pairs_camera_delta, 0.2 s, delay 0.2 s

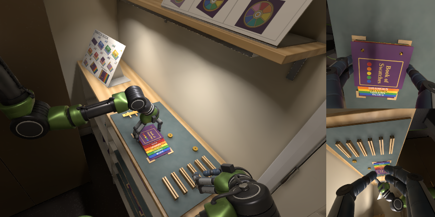R 123 209 532, -43 21 88, -84 25 -48, 15, tips 0 -16 145, 12 16 147, -12 16 147. L -72 120 828, -11 79 60, 84 -25 48, 104, tips 0 61 146, 12 -60 147, -12 -60 147. Camera 1527, 11 -79 -61

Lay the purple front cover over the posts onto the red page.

R: position x=+0 y=+0 z=+1 thumb thumb_x=+0 thumb_y=+0 thumb_z=+0 index index_x=+0 index_y=+0 index_z=+0 middle middle_x=+0 middle_y=+0 middle_z=+0 | L: position x=+0 y=+2 z=+2 rotation rx=+0.1 ry=+0.1 rz=-0.1 grip=+12 thumb thumb_x=+0 thumb_y=+11 thumb_z=+0 index index_x=+0 index_y=-7 index_z=+1 middle middle_x=+0 middle_y=-7 middle_z=+1
